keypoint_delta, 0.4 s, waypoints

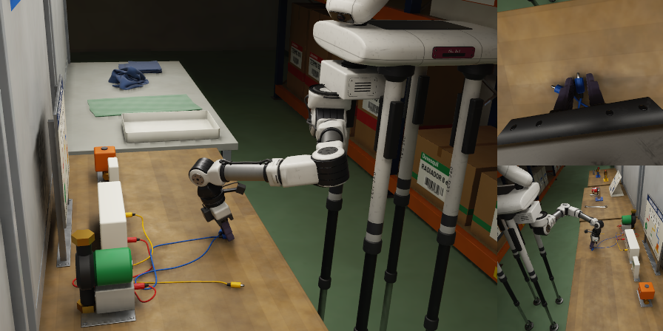R -30 833 1553, 33 93 14, 38 0 -93, 24. Base. Camera 848, 1 37 93, 100 -4 0

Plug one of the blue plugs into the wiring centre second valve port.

R496502498500501500500501500 B500500500
